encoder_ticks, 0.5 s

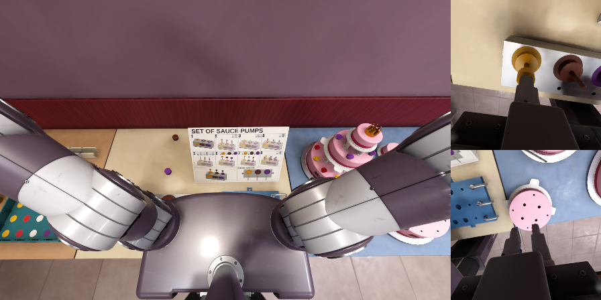R joints 71 -16 38 122 0 36 -71, 138 -413 318, 0 0 -100, 0 -100 0, 21. L joints 59 -3 43 132 2 9 -60, 160 352 223, 0 -1 -100, 1 -100 1, 0. Torso joints 848. Base. Head 0 62. Camera 4 0 885, 47 0 -88, 0 -100 0
2852,1865,2479,3431,2044,2463,1244,21,2717,2008,2542,3546,2071,2147,1360,0,848,0,0,2048,2048,2753

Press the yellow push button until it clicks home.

2848,1861,2478,3434,2043,2464,1248,21,2718,2043,2574,3520,2084,2108,1346,1,847,0,0,2048,2048,2753
